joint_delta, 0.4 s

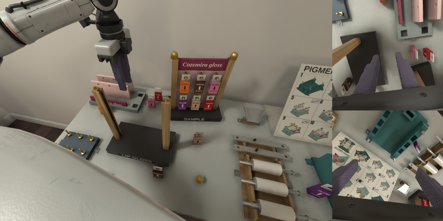R joints 104 72 -79 76 98 -97 -39, 509 -480 329, 28 19 -94, -70 71 -7, 128. L joints 87 66 -75 100 92 -102 -41, 446 368 219, -1 -1 -100, 97 26 -1, 36. Torso joints 392. Base. Head 28 49. Camera 139 37 558, 58 31 -75, 47 -88 0

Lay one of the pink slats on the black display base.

R500499500499500499500500 L475496452313427560315500 B500500500
